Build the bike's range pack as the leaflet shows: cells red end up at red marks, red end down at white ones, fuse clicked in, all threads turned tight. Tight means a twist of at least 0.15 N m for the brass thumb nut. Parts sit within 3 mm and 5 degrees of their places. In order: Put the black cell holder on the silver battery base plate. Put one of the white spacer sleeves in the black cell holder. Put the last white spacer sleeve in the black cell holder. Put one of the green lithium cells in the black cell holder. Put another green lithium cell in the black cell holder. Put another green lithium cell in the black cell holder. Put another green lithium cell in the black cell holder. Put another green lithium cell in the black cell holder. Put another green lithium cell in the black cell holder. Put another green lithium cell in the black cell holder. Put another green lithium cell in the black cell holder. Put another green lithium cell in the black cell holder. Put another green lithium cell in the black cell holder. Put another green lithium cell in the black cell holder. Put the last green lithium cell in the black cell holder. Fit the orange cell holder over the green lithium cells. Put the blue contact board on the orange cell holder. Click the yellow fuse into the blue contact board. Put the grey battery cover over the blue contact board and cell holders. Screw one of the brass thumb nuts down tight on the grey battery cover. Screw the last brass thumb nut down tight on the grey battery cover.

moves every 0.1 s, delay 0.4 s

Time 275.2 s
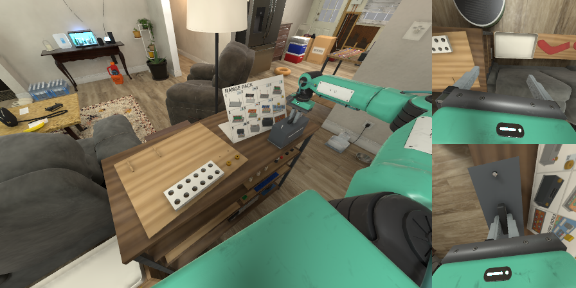C545 R602625411501600500442500581016e628558322 L378565265500600500411500454110e347529180 E472545

R500489498
R499478498500499500500
R490476494500496500500
R480479488500492500504
R468487481500488500500
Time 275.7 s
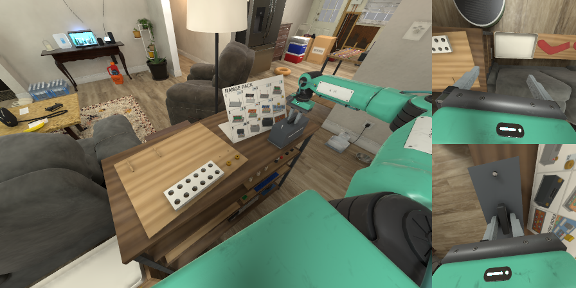C545 R602625411501600500442500581029e628558322 L378565265500600500411500454110e347529180 E472545

R460497476500484500500
R455504474500484500500
R453507474500486501503
R453509473499486501500
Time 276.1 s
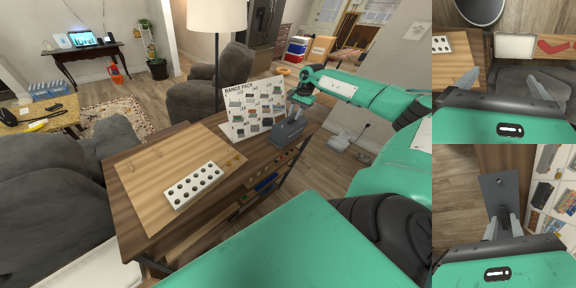C545 R597616408501600501437500578033e629558321 L378565265500600500411500454110e347529180 E472545

R453511473499486500500e491494510
R453512474500487500500
R453512473500487501504
R455514473499487501500
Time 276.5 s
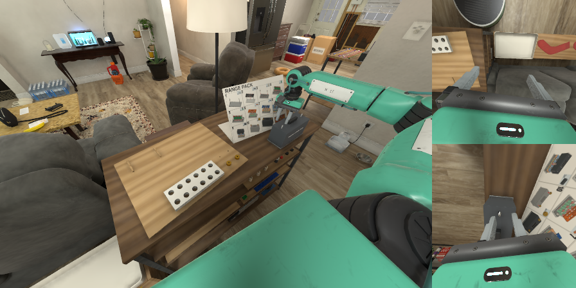C545 R578617398501600501421500561036e629558320 L378565265500600500411500454110e347529180 E472545

R455514474499487501500
R455516474499486501500e480494520
R456517475500485501504
R459519477500486500500
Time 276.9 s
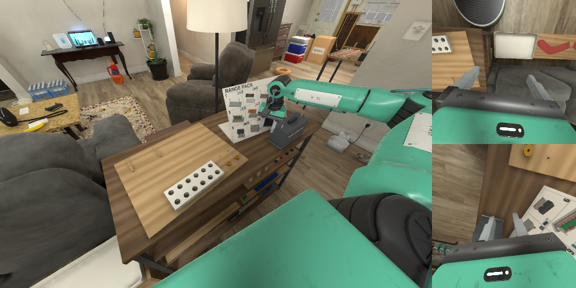C545 R558622387501600501410500544040e626557325 L378565265500600500411500454110e347529180 E472545

R463522478500487500500
R474523484500490501500
R487521492500493501500
R495513496
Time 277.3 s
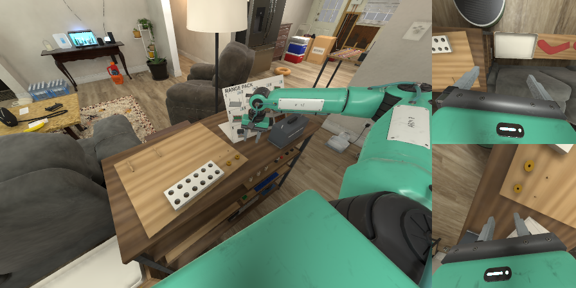C545 R538630377500600500403500523044e617555333 L378565265500600500411500454110e347529180 E472545

hold
hold
hold
hold
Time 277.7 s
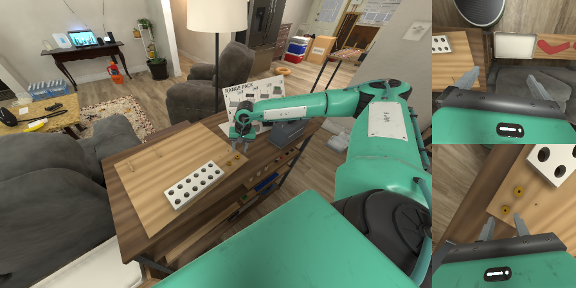C545 R526640370500600500400500508044e609556340 L378565265500600500411501454110e348529180 E472545

hold
R501500500
R502500501
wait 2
R500499499
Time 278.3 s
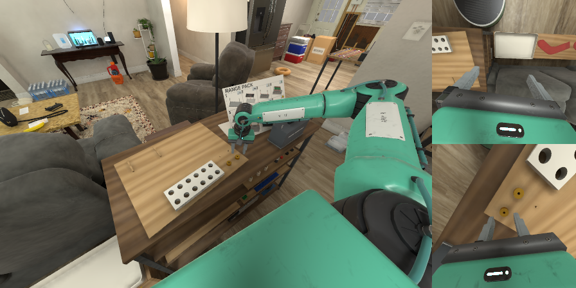C545 R525641370500600500400500507044e609557341 L378565265500600500411501454110e348529180 E472545

hold
R500506499
R500513498e494502504
R499517498e493503505
R499515499e493502505
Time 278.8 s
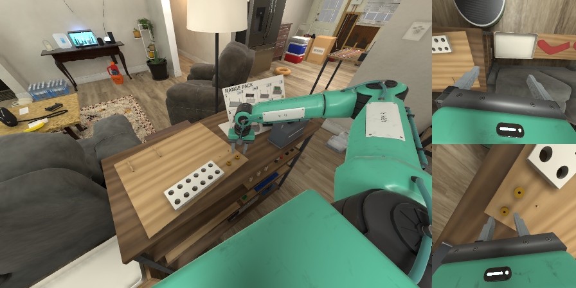C545 R526641370500600500400500507044e609557341 L378565265500600500411501454110e348529180 E472545

R500514499e494505504
R501512499e496504503
R501508499
hold
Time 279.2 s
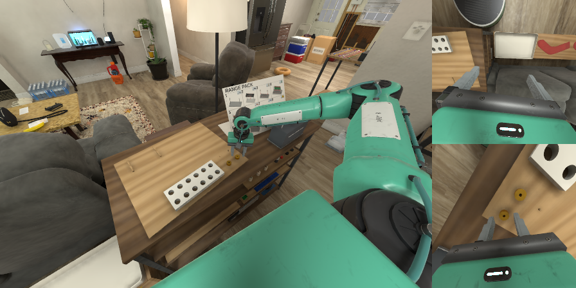C545 R525647370500600500400500507044e607558342 L378565265500600500411501454110e348529180 E472545

hold
R500498499500500500469
hold
hold
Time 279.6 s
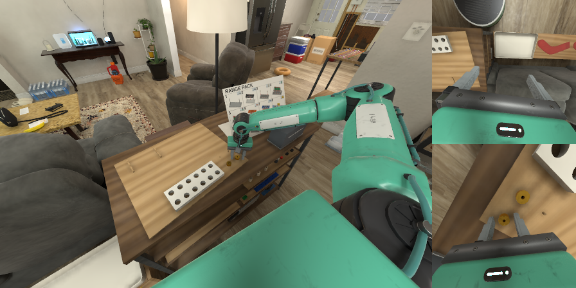C545 R525652370500600500400500507044e606559343 L378566265500600500411500454110e347529180 E472545

hold
hold
hold
R501488500
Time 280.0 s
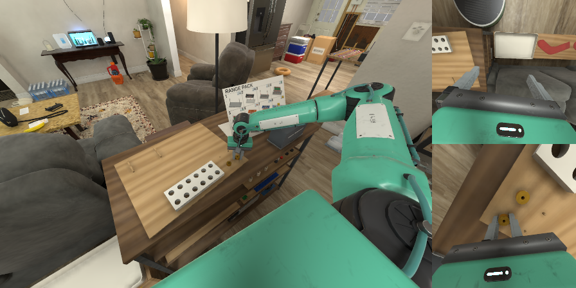C545 R525652370500600500400500507024e606560343 L378566265500600500411501454110e347529180 E472545

R503476501
R512470506
R522469511
R532471517
R538475521
R540478522
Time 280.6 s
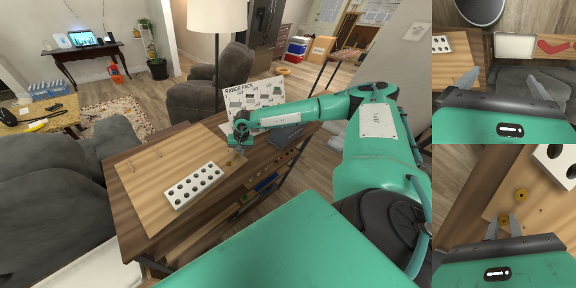C545 R526647370500600500400500507024e608558342 L378566265500600500411501454110e348529179 E472545

R540479522
R540479522
R540479522
R541480522
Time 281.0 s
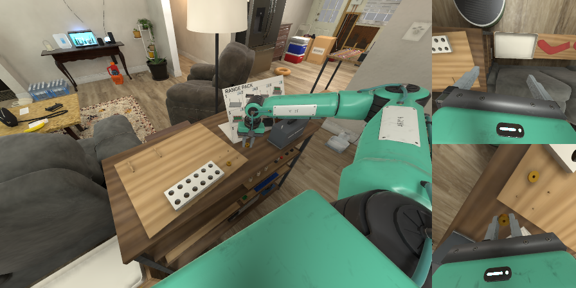C545 R536636376500600500400500507024e617557334 L378566265500600500411501454110e347529180 E472545

R541479523500501500500
R541480523
R540481522e503497495
R537487520501500499500e502497497
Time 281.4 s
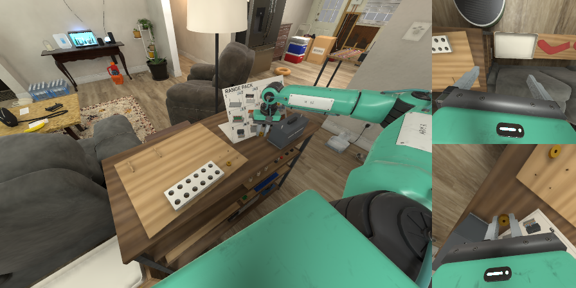C545 R556626387500600500400500507024e625558326 L378566265500600500411501454110e347529180 E472545

R532493518e500499500
R521504511e499500501
R510511505
R503508501
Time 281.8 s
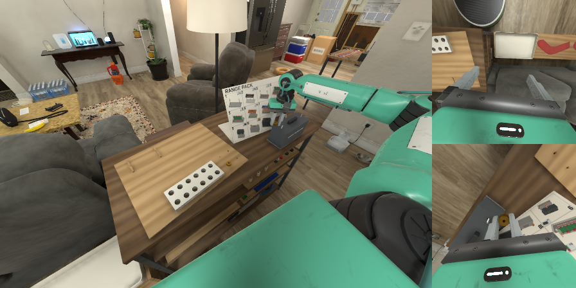C545 R574618397499600499400499508024e628558322 L378566265500600500411500454110e347529180 E472545

hold
hold
hold
hold
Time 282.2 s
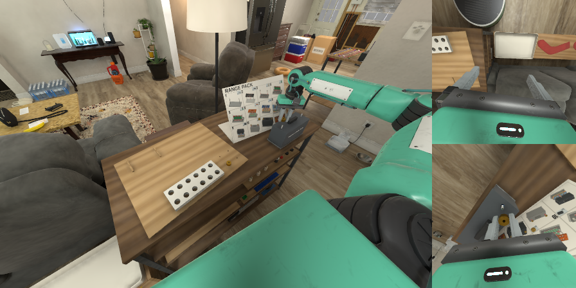C545 R584618403500600500400500508024e628557322 L378565265500600500411500454110e347529180 E472545

hold
hold
R499498498
hold
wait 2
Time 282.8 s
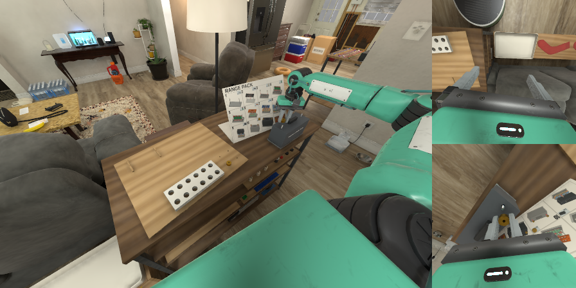C545 R584619403500600500400500508024e629558321 L378565265500600500411500454110e347529180 E472545

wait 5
R499500494
R499500489499500500500
R499500488
R499500489
R499500493
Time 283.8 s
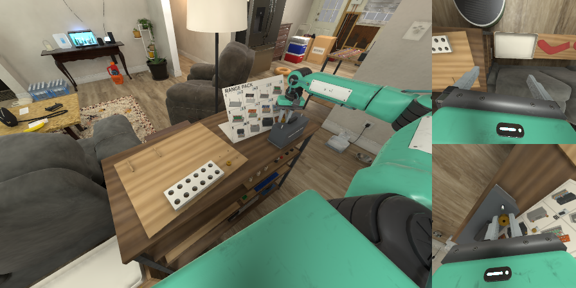C545 R584619403500600500400500508024e629558321 L378565265500600500411500454110e347529180 E472545

hold
hold
hold
R500501499
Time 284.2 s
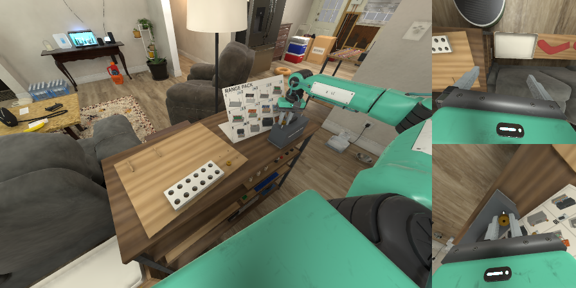C545 R584620399500600499400500508024e630559319 L378565265500600500411500454110e347529180 E472545

R500503499
R500504499
R500504499
R500504499
R500504499
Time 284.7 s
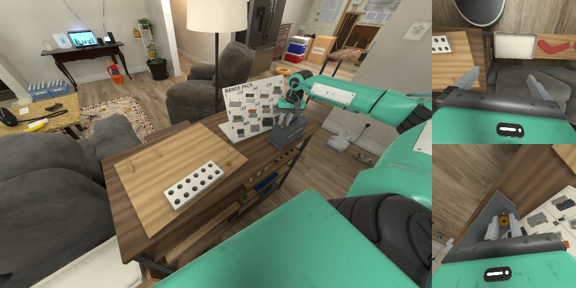C545 R583620398500600499400500508024e631559319 L378565265500600500411500454110e347529180 E472545

R500504499
R500504499
R500502499
hold
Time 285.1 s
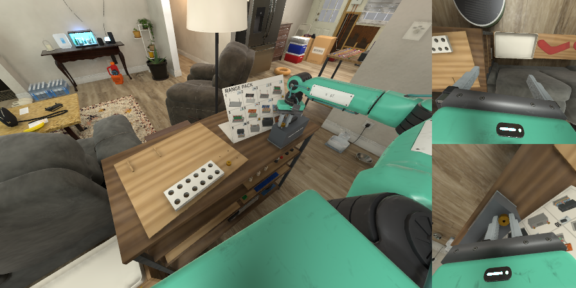C545 R583623398500600499400500508024e631559319 L378565265500600500411500454110e347529180 E472545

hold
hold
R500502499500522500500
R500502499500545500500
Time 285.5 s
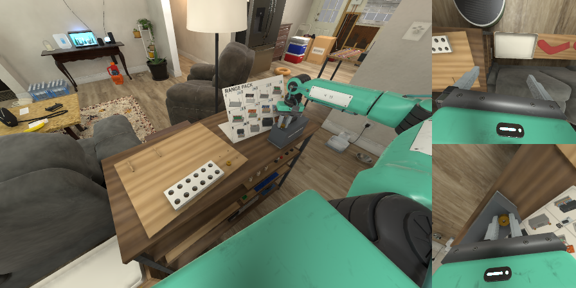C545 R584624399500600499400500508024e630559320 L378565265500600500411501454110e347529180 E472545

R500502499500552500500
R500502499500553500500
R500502499500553500500
R500502499500553500500e499497499
R500502499500553500500
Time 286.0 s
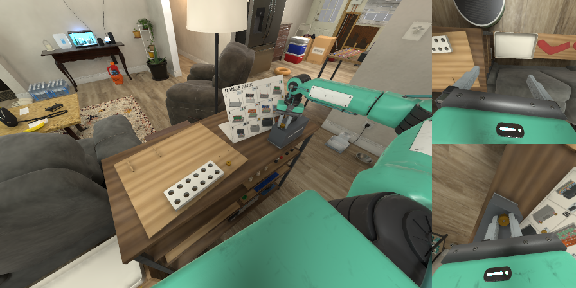C545 R584624399500600499405500531024e630559320 L378565265500600500411501454110e347529180 E472545

R500502499500553500500
R500501499500553500500
R500501499500554500500
R500501499500553500500
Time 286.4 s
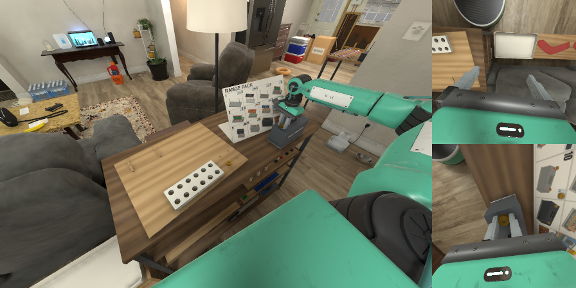C545 R584624399499600500464500593024e631560319 L378565265500600500411500454110e347529180 E472545

R500501499500553500500
R499501499500553500500
R499501499500553500500
R499501499500553501500e498496502 Le500500501
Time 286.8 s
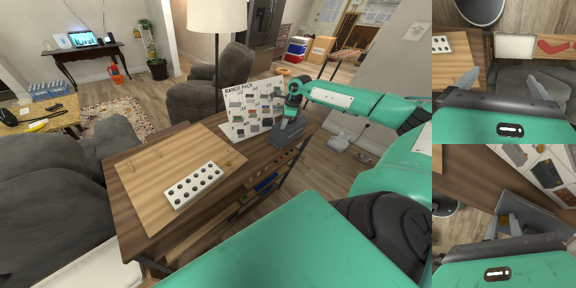C545 R584624398499600501542500591024e631560319 L378566265500600500411500454110e347529180 E472545

R499501499500554500500
R500501499499553500500
R500501499500553501500
R500501499500553500500
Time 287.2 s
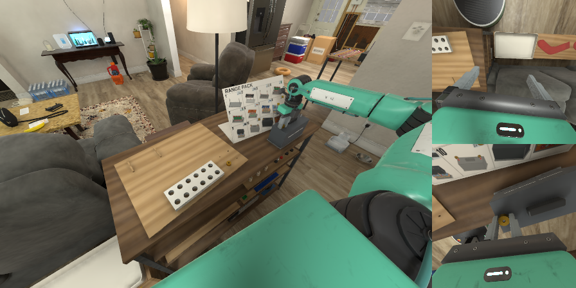C545 R584624398500600502594499533024e631561318 L378565265500600500411500454110e347529180 E472545

R500500499500553500500
R499500499500553500500
R499500499500553500500
R500500499500552500500
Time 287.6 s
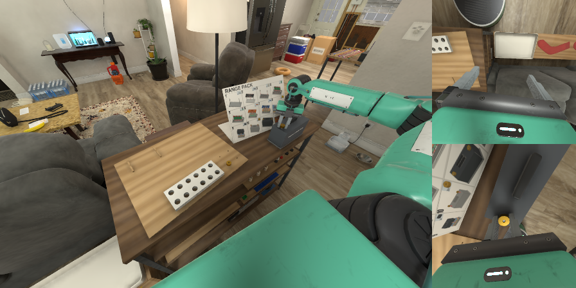C545 R584624398501600501589500455024e631560319 L378565265500600500411501454110e347529180 E472545

R500500499500553500500e497497502
R500500499500553500500
R500500499500549500500
R500500499500530500500
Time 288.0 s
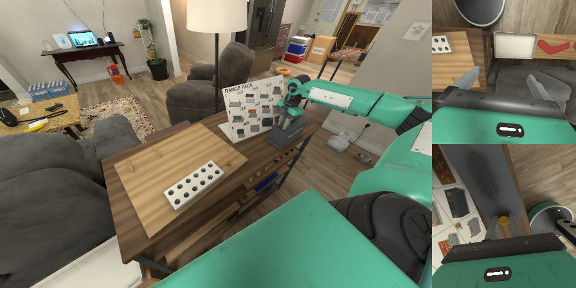C545 R583624398501600501530500405024e631560319 L378565265500600500411500454110e347529180 E472545

hold
hold
R500500499500500500500
hold
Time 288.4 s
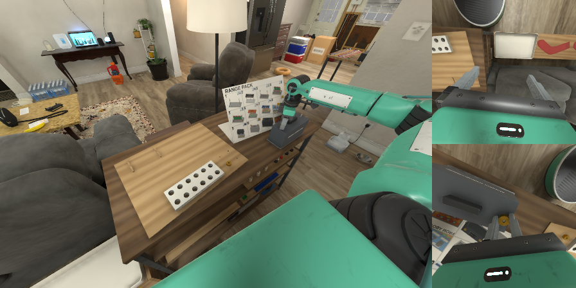C545 R583624398501600500454501411024e630560319 L378565265500600500411500454110e347529180 E472545

R500499499
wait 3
R500499499500499500510
R500500499500494500508
R500500499500475500500
R500499499500456501500
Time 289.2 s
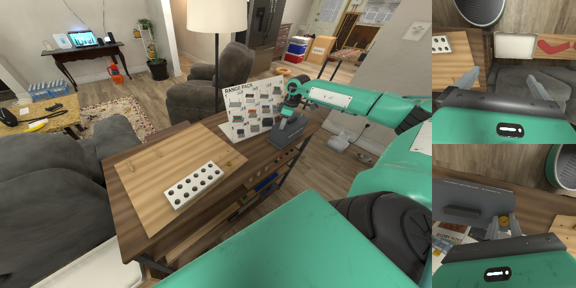C545 R583624398501600500446501416024e631560319 L378565265500600500411500454110e347529180 E472545

R500499498500447501500
R500499499500445500500
R500498499501445500500
R500499499501446500500
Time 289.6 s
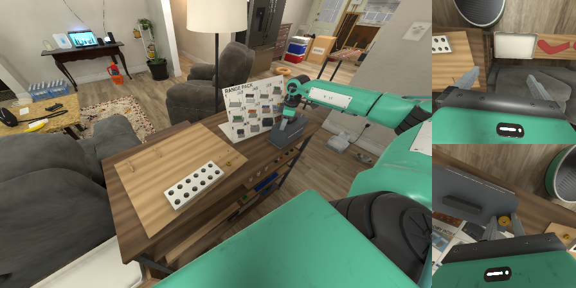C545 R583625398501600500470500405032e631560319 L378565265500600500411500454110e347529180 E472545

R500499499500446500500
R500499499500445500500e498497501
R500499499500445500500
R500498498500446500500
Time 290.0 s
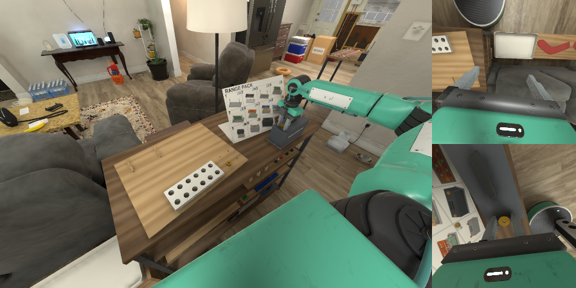C545 R583625398501600500541500409032e631560319 L378565265500600500411500454110e347529180 E472545

R500499498500446500500
R500499499501445501500
R500499499501445501500
R500499499500445500500
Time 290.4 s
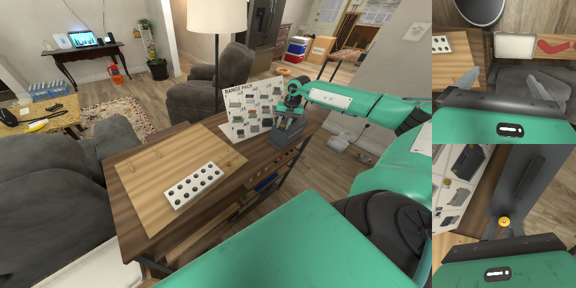C545 R583625398500600500598500479032e631561319 L378566265500600500411500454110e347530180 E472545

R499498499500445500500
R499499499500445500500e498496502 Le501499501
R500499499500446500500
R500497499501446500500
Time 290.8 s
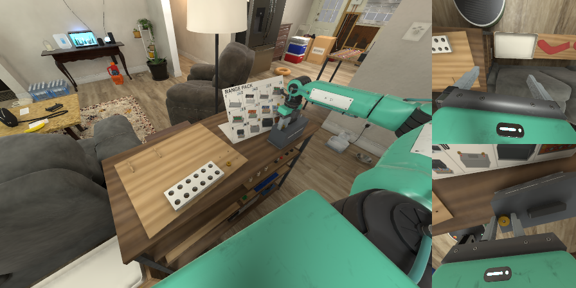C545 R584625398500600501582500558032e631561318 L378566265500600500411500454110e347530180 E472545

R501499498500446500500
R501499499500445500500
R500499499500445500500
R500499499500445500500
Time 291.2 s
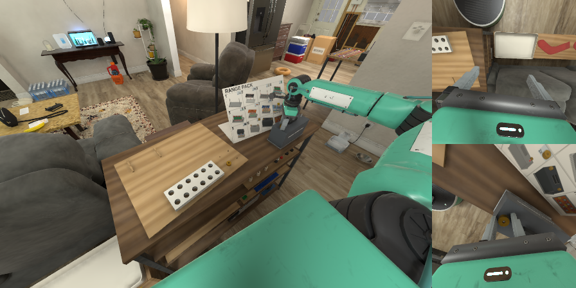C545 R583624398500600500512500599032e631560319 L378565265500600500411501454110e347529179 E472545

R499498499500445500500
R500499499500446500500e498498502
R500499499501445501500
R500498499501449501482
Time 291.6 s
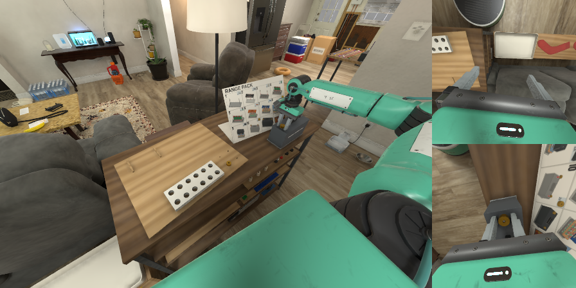C545 R584625398500600500435500576032e631561319 L378566265500600500411500454110e347529179 E472545

R500499498500470500500
R500499499500495499500
R500499499500523499500
R500499499500544500500
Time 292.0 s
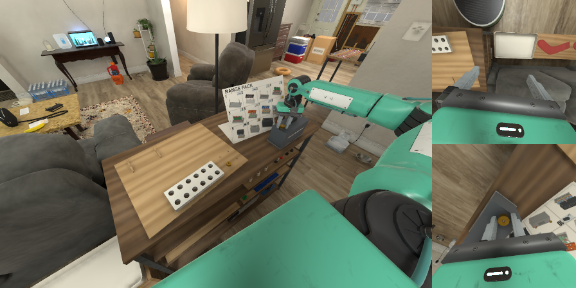C545 R583625398499600500400499503030e631561319 L378566265500600500411500454110e347529179 E472545

R500499499500553500500
R500499499500555500500e499497502 Le501499501
R499499499500554500500
R499499499500554500500
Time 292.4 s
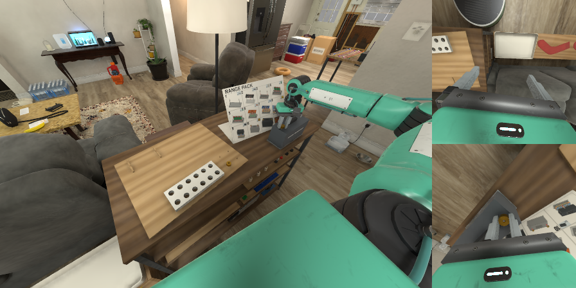C545 R584625398500600500400500502023e631561319 L378566265500600500411500454110e347529179 E472545

R499499499500555500500
R499499499500555500500
R499499499500555500500
R499499499500554500500
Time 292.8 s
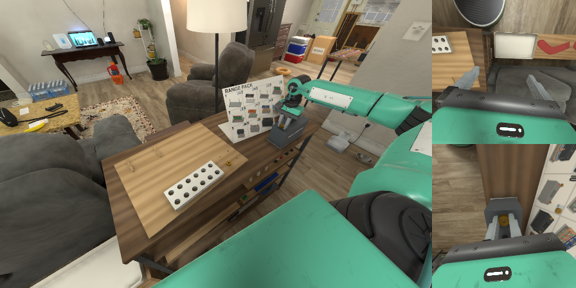C545 R583624398500600500441500580022e631560319 L378565265500600500411501454110e347529179 E472545

R499499499500555500500e498498502
R499499499500555500500 Le499502502
R499499499500554500500e497498501
R499499499499554500500
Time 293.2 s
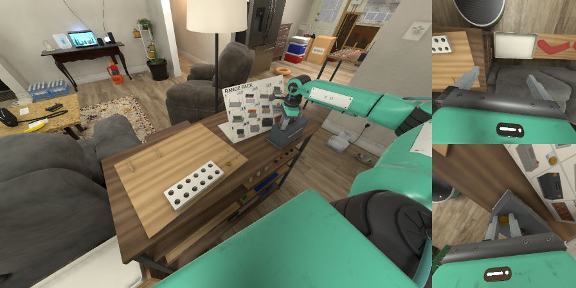C545 R583625398500600500520500598022e631561319 L378565265500600500411500454110e347529180 E472545

R499499499499555500500
R499499499500555500500
R499499499500554500500
R500499499500554500500
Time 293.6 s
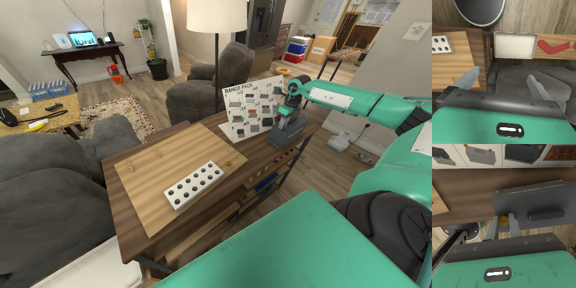C545 R584625398500600500586500551022e631560319 L378565265500600500411500454110e347529180 E472545

R500499499500555500500
R500499499500555500500e498498502
R500499499500555500500
R500499499500555500500
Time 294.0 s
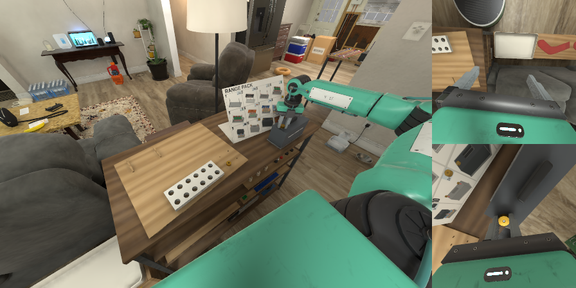C545 R583625398500600500596500471022e631560319 L378565265500600500411500454110e347529180 E472545

R500499499500554500500
R500499499500555500500
R500499499499555500500
R500499499499551500500e498497502 Le501499501
